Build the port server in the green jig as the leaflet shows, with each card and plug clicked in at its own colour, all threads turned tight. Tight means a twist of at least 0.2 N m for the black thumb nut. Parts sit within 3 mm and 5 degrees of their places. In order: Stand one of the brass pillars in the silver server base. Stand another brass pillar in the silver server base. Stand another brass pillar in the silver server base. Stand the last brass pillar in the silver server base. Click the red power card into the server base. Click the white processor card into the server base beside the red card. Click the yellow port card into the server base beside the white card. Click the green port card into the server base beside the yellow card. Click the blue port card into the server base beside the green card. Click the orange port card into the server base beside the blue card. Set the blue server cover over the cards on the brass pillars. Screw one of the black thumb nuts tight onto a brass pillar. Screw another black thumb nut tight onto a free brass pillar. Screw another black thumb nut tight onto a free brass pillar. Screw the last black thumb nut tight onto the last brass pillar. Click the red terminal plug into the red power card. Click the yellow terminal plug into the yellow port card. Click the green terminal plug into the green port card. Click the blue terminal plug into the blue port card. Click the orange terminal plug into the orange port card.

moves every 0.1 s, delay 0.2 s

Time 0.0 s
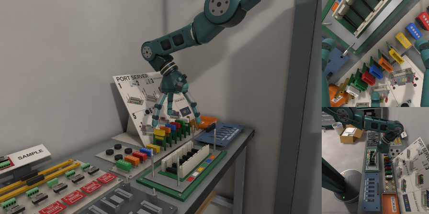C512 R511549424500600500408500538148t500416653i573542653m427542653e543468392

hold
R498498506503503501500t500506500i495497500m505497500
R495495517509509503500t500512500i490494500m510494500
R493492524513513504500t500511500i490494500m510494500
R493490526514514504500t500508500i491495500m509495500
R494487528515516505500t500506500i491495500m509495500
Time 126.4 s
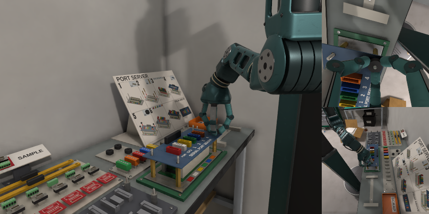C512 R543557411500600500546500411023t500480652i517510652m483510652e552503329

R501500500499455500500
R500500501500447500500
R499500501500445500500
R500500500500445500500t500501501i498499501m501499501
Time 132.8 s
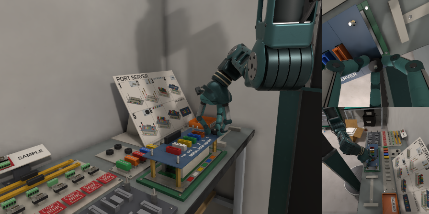C512 R543557411500600501599499516025t500479652i518510652m483510652e553503349

R500499500
Rt500509496
R500500500500507500500t500512494i482490490m518490490
R500500501500527500500t500516492i478487486m522488486
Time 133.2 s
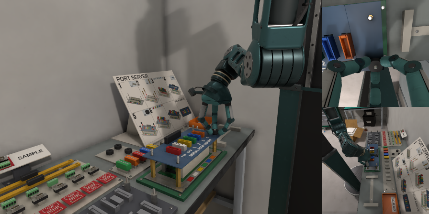C512 R544557411500600500595500531020t500481651i516510652m484509652e553503351

R500500500500546500500
R500499500500554500500
R501499500500556500500
R501500500501556500500
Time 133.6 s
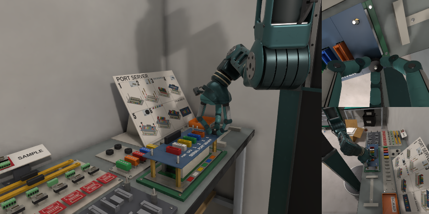C512 R543557411500600500599500484019t500482651i516509651m485509651e552504342

R500499501501549500500
R500499501501528500500
hold
R499499499500502500500
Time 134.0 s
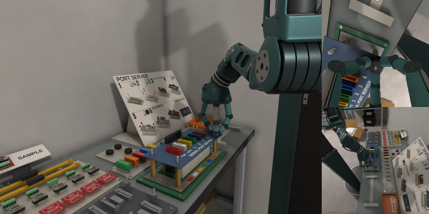C512 R544557412500600500562500422019t500483651i515509651m483510652e552503332

hold
hold
R499500499500520500500
R499500499500535500500t500514493i479489487m524487485
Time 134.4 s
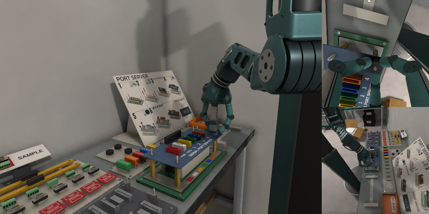C512 R544557412500600500560500420019t500483651i515509651m483510652e552503331

R498499500501526500500i479490487
Rt500517492i480490488
R500500502i478489487
Ri477489486m522488486
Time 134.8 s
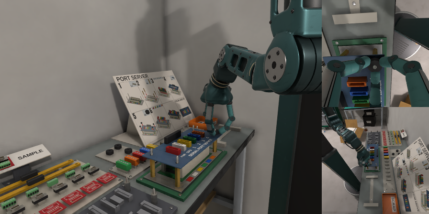C512 R543557411500600501531500405020t500481651i516509651m485509651e553503328

Rt500512494i482491490m517491490
R501499500t500504498i494497497m506497497
R501499500499501500500t500499500i501500500m499500500
R501499500t500499500
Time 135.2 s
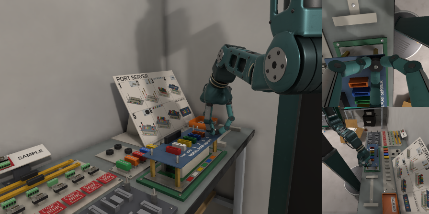C512 R543557411500600500531500405020t500482651i517510651m485509651e553503328

R500498500t500498500i501500500m499501500
R500497500t500498500i501501500m499501500
R500495499t500495500i504502500m496502500
R500488499500499500500t500495500i504502500m495503500
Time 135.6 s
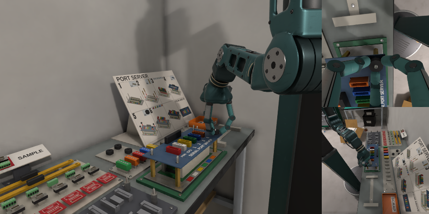C512 R543557412500600500530500405025t500480651i519511652m482510652e553503329

R498480500500496500500t500495501
R492474501500491500500m497502501
R483475501500486500500t500499501m499500501
R470486502500483500500
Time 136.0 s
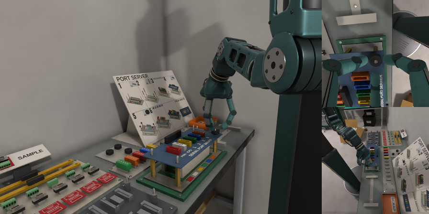C512 R543550411500600500534500406035t500474652i522513652m478513652e553503330

R458498503500482500500
R451506503500482500500
R448509503499482501500
R447510503499482501500
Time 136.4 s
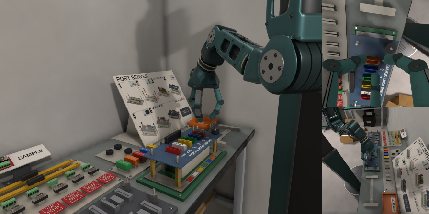C512 R528545413501600500557500418036t500474653i523513652m477513653e553504337

R448510503500482501500
R448509503500482501500
R447509503500482501500
R447510503500482501500
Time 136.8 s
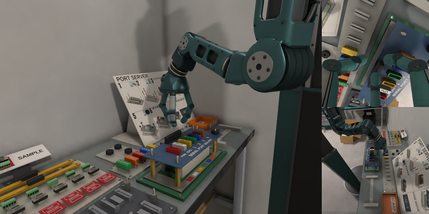C512 R505550414501600500577499436036t500474653i523513652m477513653e548504348

R448510504500482501500
R449510504500482501500
R453512503500483501500
R466519502500484501500
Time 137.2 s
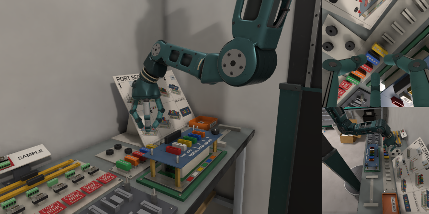C512 R482554416501600500592499460036t500474653i523513652m477513653e537501359

R481525501500486501500
R493526501500489501500
R499522500500492501500
R501512500500496501500
